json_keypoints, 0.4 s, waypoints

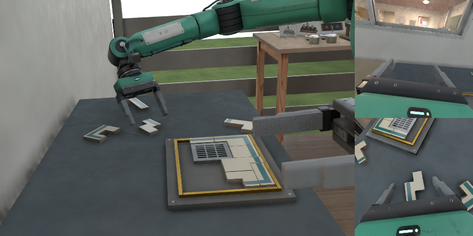R 668 -187 40, -38 47 -80, 78 63 0, 101. L 460 474 256, 100 4 -7, 4 -100 -7, 110. Base. Camera 539 797 414, 4 -93 -36, -100 -3 -5
{"right": {"points": [713.0, -243.5, 135.6, 620.5, -224.9, 39.9, 714.9, -149.2, 39.8]}, "left": {"points": [340.6, 469.4, 264.7, 462.6, 409.7, 251.6, 457.8, 539.3, 260.7]}, "base": [0.0, 0.0, 0.000]}

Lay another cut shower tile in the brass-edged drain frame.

{"right": {"points": [710.7, -243.4, 121.8, 629.7, -215.4, 26.2, 700.8, -158.4, 26.1]}, "left": {"points": [340.7, 469.4, 264.6, 462.7, 409.7, 251.5, 457.9, 539.3, 260.7]}, "base": [0.0, 0.2, 0.001]}
